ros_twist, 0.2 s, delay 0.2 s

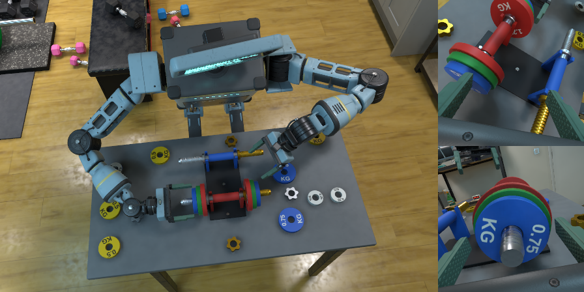R 490 -142 885, 0 100 -1, 100 0 -1, 110. L 420 118 991, 12 -68 -72, -95 -29 11, 96. Base. Camera 983 -60 2151, -49 3 -87, 12 99 -2

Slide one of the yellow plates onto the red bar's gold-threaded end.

right_twist: {linear: {x: -0.001, y: -0.017, z: 0.000}, angular: {x: 0.00, y: 0.00, z: 0.00}}
right_gripper: {position: 0.110}
left_twist: {linear: {x: -0.063, y: -0.103, z: 0.007}, angular: {x: 0.66, y: 0.19, z: 0.18}}
left_gripper: {position: 0.096}
cmd_vel: {linear: {x: 0.000, y: 0.000}, angular: {z: 0.00}}
